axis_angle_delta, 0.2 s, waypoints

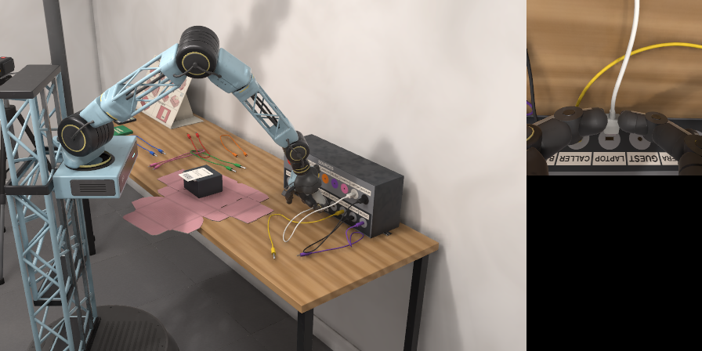R 809 52 71, 27 25 -93, -59 80 4, 10, tips 0 -19 159, 30 101 173, 0 14 161, -30 92 177. Base. Camera 611 -1929 1112, 1 91 -42, 100 -1 0

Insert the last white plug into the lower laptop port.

position: 1.2 0.9 -0.5; gripper: 0.0; thumb: 0.0 1.1 -0.7; index: 0.0 -0.4 0.2; middle: 0.0 -1.6 -1.0; ring: 0.0 0.2 -0.1
base: 0.0 0.0 0.0
